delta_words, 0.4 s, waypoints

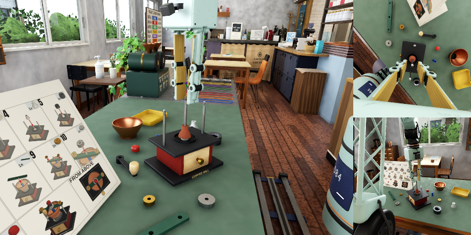R 30 155 638, 0 100 0, -61 0 79, 41. Camera 380, 1 34 94, 100 -2 0

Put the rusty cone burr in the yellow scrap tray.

R down 84 tipaway 0
